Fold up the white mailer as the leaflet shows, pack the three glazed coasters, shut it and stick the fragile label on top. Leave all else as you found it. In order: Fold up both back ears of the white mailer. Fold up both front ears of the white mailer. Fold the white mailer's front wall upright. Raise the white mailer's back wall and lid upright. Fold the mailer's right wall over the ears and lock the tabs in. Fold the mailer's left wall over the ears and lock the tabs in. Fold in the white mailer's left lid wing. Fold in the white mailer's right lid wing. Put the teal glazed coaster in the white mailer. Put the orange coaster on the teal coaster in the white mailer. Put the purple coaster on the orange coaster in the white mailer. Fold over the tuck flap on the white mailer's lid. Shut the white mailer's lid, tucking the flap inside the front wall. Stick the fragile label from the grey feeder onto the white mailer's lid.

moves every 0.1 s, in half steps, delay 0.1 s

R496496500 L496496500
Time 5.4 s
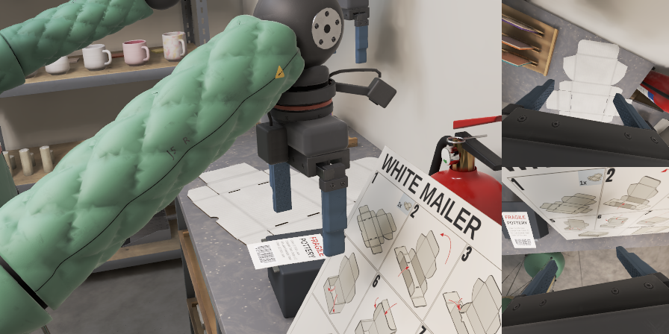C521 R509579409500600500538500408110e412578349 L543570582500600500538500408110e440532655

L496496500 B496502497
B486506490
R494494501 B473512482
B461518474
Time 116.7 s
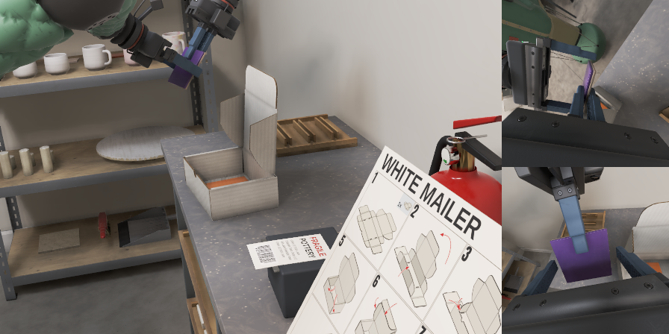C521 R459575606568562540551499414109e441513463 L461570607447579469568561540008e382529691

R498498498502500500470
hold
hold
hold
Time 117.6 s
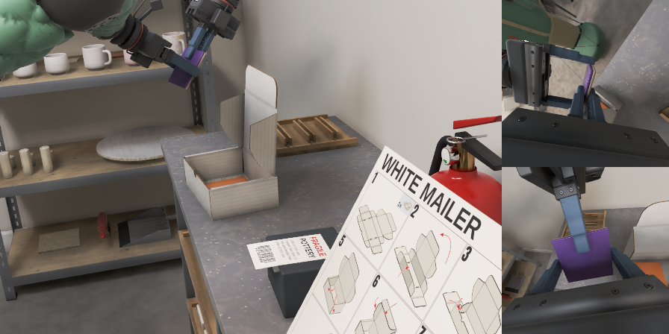C521 R459575606567562540551500414089e441514463 L461570607447579469568561540008e382529691

hold
hold
hold
L498496500500500500533
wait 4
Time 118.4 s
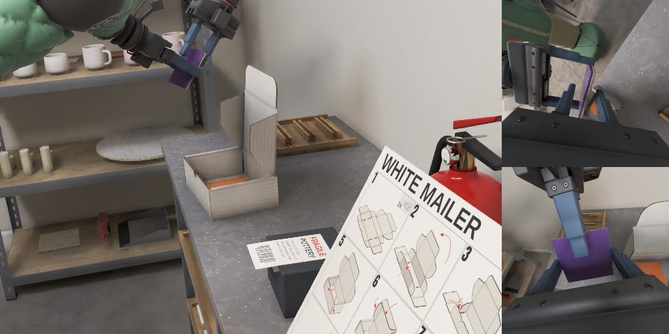C521 R459575606567562540551500414089e441514463 L461570607447579468568561540041e382529692

hold
L511478504
L533446518502502500500
R493494481497500504500 L539444523503510494500
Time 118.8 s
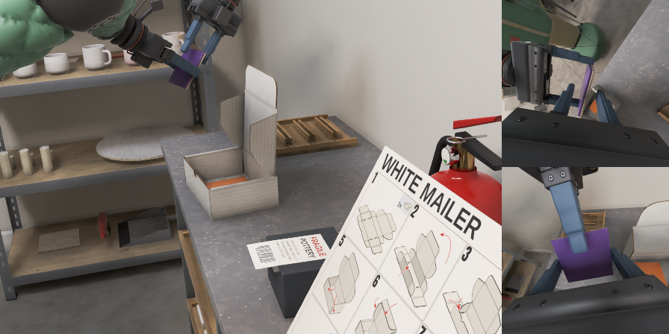C521 R459575606568562540551500414089e441514463 L465565610447579469568561540041e384528689

R486494449494502513500e494498462 L522480514506522487500
R489502425490504523500e492502442 L505512507509530483500
R500518415487506528500e494516438 L498526502511532484500e512482478
R513530413484508532500e498528439 L495530503511532484500e508472477
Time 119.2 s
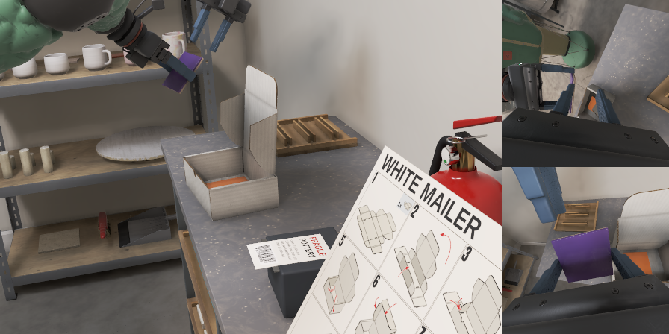C521 R458576595560572535549501413089e439512455 L468565612451585481579553530041e385526687

R519536414484508534500e502532443 L497528504509534481500e507484485
R520538418484508534500e503536450 L497530504509534481500
R522540419484508534500e504540452 L497530504509532481500
R525542425484508534500e506542463 L498530502509532483500
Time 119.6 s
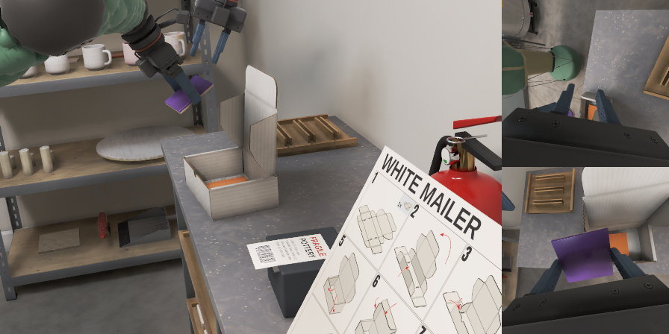C521 R463586575539589521543502410089e438519438 L467573613461592501592538510041e384521685

R532542434484508532500e510542477 L498528500509532483500
R539548448484508532500e515544495 L498528500511532482500
R546552459484508534500e521546510 L498528502509532481500
R550554470484508534500e526548527 L498528502509532483500
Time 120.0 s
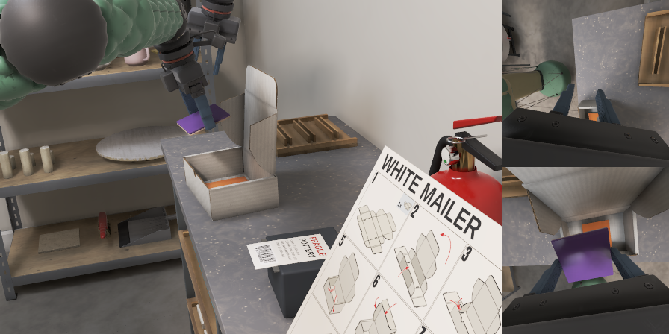C521 R471596563517598509537502407089e440527435 L467580613476596515596526489041e383521687

R554554479484508532500e530550540 L500528502509532483500
R543542487488506524500e526542539 L500528500509534481500
R517516493 L498528500509532481500
R500498498 L496526497509532483500
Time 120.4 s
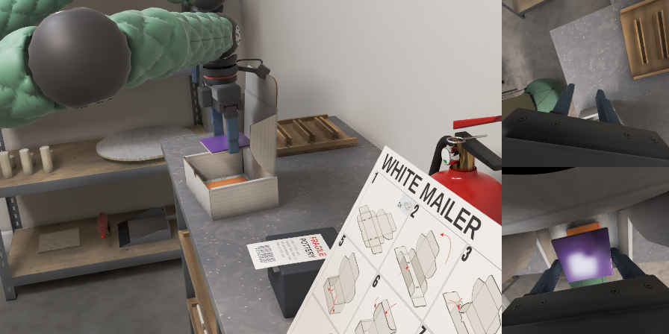C521 R480606560499600500533500406089e443533440 L468586614491596525594516469041e382522688

L498524498509532483500
L500526500509532481500
L500528500509532481500
L500528498509532483500
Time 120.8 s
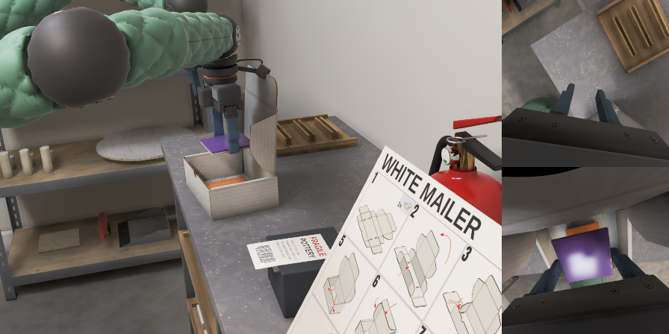C521 R480605560500600500533500406089e443533440 L468592614511594532585507448041e380524691

L501526496509532483500e500530514
L501526496509532483500e499534516
L499526496509532483500
L499524494509532481500
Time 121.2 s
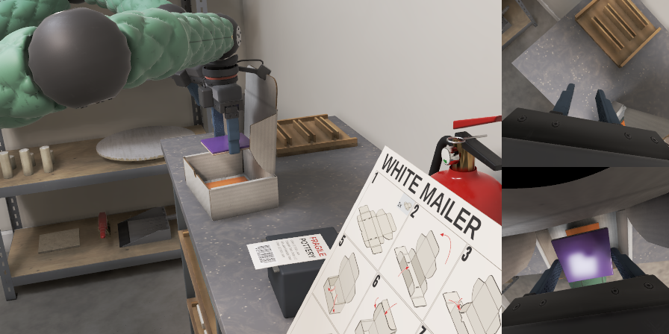C521 R480605560500600500533500406089e443533440 L468599614530589533571502429041e378528695

L499524494509532481500
L501526494509532483500
L501526496509532483500
L499526496509532483500
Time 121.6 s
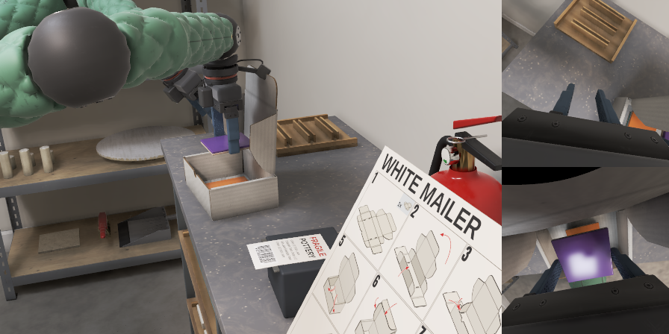C521 R480605560500600500533500406089e443533440 L469605613549582529551500414041e374532699

L497524493507532483500
L497516493506526487500
L499506496503514492500e500510502
hold
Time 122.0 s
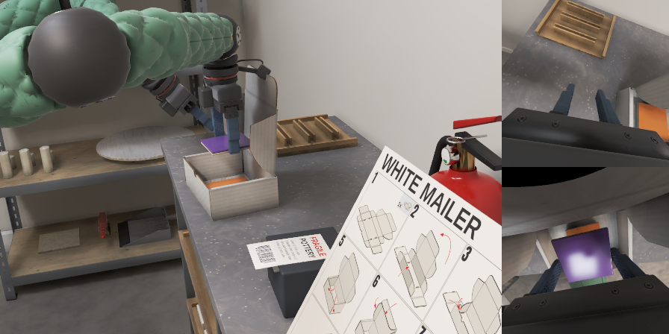C521 R480605560500600500533500406089e443533440 L469610612563575522533500406041e370537704

hold
hold
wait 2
R498496500 L498498500
hold
